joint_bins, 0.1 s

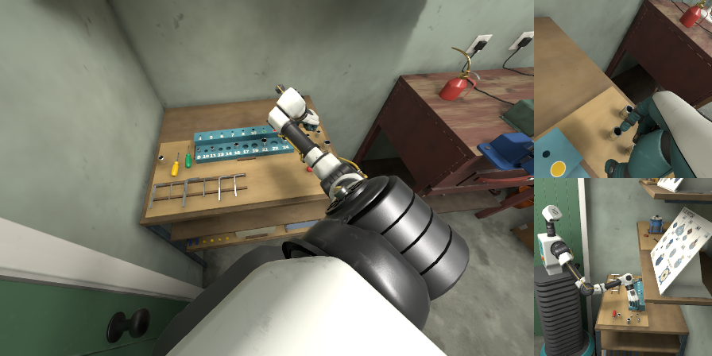R joints 16 39 81 0 -96 96, 414 -599 87, 13 -3 -99, -24 -97 0, 25, tips 15 19 124, 15 75 126, 7 43 74, -10 40 66, -22 38 59. Torso joints 447. Base. Head -43 55. Camera 44 -54 658, 42 -38 -82, -68 -74 0

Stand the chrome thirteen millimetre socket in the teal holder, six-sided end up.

125 131 126 131 133 135 68 128 128 128 128 128 128 128 128 128 128 128 128 129 129 129 128 128 128 128 128 128
